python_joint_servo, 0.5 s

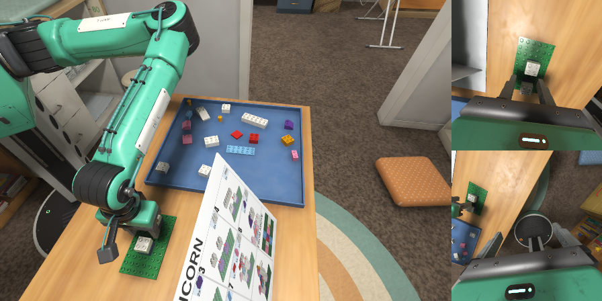R joints 113 16 -88 95 -67 97 -99, 499 10 1102, 0 0 -100, 0 -100 0, 110. L joints 105 51 -116 100 97 -75 10, 585 301 863, 0 1 -100, -59 -81 0, 46. Torso joints 544. Base. Camera 865 385 1398, -57 29 -77, 49 87 -3
right.servo_j([1.979, 0.276, -1.534, 1.660, -1.162, 1.686, -1.727])
right.gripper.move(0.110)
left.servo_j([1.827, 0.897, -2.020, 1.754, 1.691, -1.306, 0.170])
left.gripper.move(0.046)
torso.move(0.544)
base.move(0.000, 0.000, 0.000)

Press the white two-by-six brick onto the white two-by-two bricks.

right.servo_j([1.979, 0.277, -1.534, 1.660, -1.162, 1.686, -1.729])
left.servo_j([1.919, 1.221, -2.086, 1.861, 1.640, -1.367, 0.277])
